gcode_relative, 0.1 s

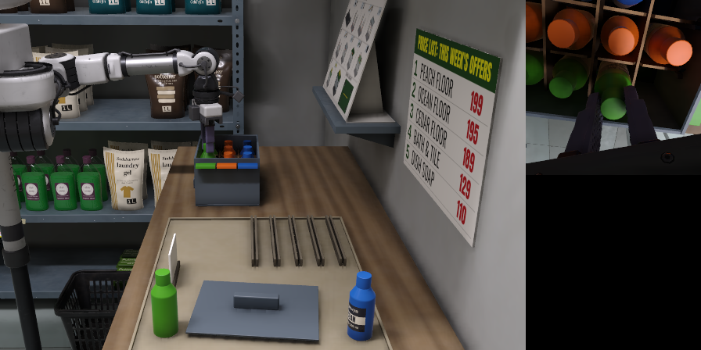R 564 382 141, 0 0 -100, 37 -93 0, 23. Base. Camera 668 -1063 587, 3 94 -34, 100 -3 1

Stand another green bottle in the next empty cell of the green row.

G91 G1 X-0.3 Y-0.1 Z-6.8 A0.0 B0.0 C0.0 S0.0
